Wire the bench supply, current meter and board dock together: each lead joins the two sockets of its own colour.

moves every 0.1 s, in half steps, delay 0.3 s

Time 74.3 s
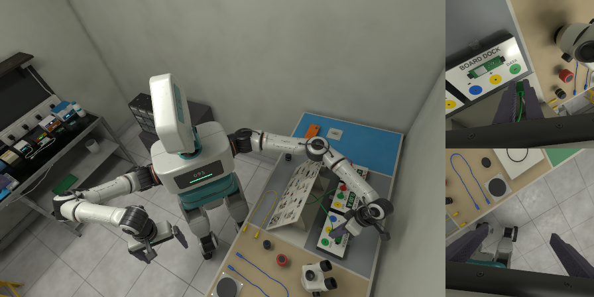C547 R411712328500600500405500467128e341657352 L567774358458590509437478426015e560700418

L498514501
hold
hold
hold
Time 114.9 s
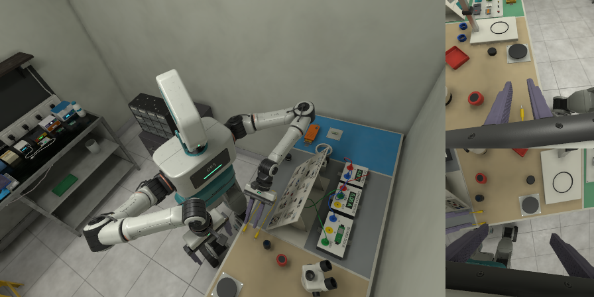C547 R454712330500600500425500434128e380657326 L481757368461573443414493551031e556692461

L509584565487508500500
L525570561490508502500e484540600
L524556542492506501500e485526574
L515544522e488524541
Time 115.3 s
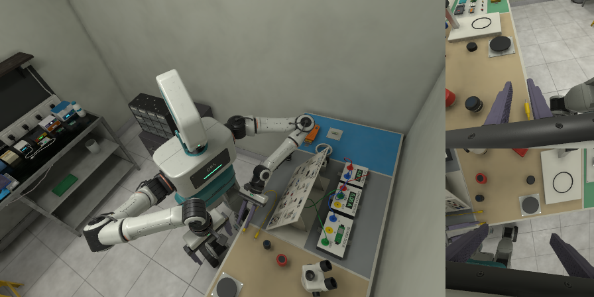C547 R454712330500600500425500434128e380657326 L472776377456567440417496556031e556714467

L507524508e493514515
Le499502503
L500500500
hold
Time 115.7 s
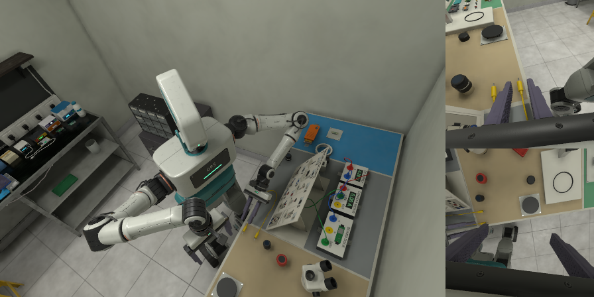C547 R454712330500600500425500434128e380657326 L476791388452561437420500560031e553721484

L499500498500500500497
L495504493496500501500
L491508488493500505500
L489510483490500508500e488536507
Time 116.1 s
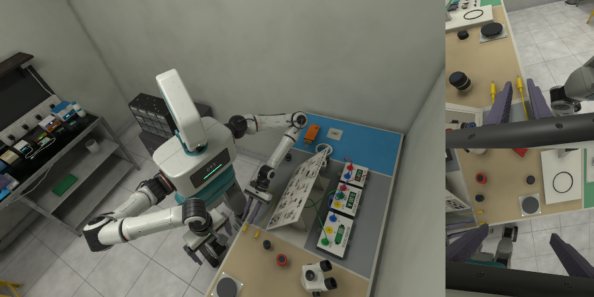C547 R454712330500600500425500434128e380657326 L476792388452562437420500560031e553722484

L488516479486498509500
L487524481486498509500
L488528485489500506500
L492524490e486534503
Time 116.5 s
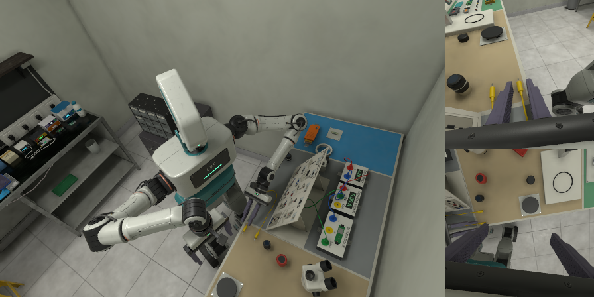C547 R454712330500600500425500434128e380657326 L475794386450557435420500561028e552726484

L495518493
hold
L501502497500498500500
hold
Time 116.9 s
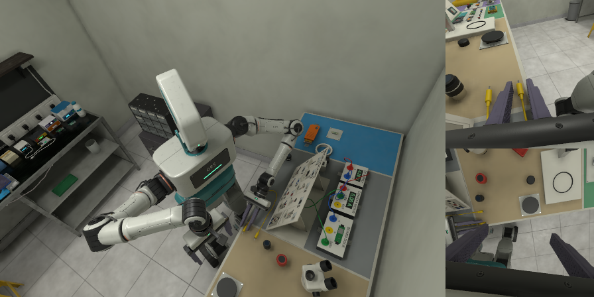C547 R454712330500600500425500434128e380657326 L472799383448550431420501560028e548735485

L501500502500500500472
hold
L500500500
hold
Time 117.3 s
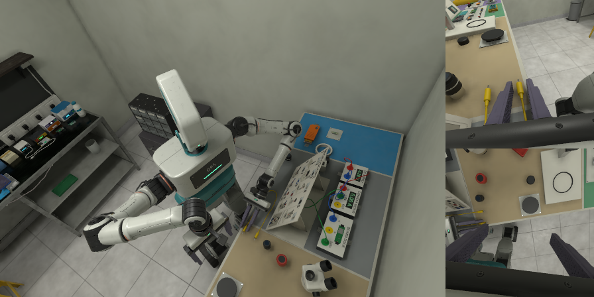C547 R454712330500600500425500434128e380658326 L472800382448550430420500560028e547737485

hold
hold
hold
hold
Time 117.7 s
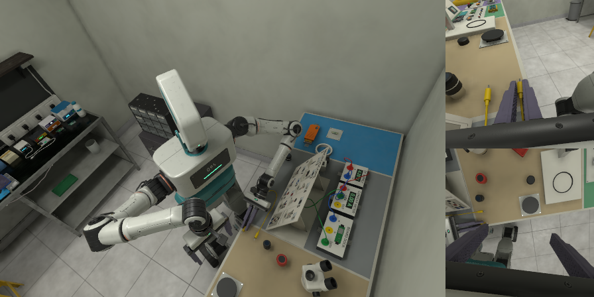C547 R454712330500600500425500434128e380658326 L472800382448550430420501560011e547737485

L506480500506500498500
L515458499514500493500e517464489
L533448496535504480500e529446464
L550446496553506471500
L560444501568510464500
L569436502574510457500
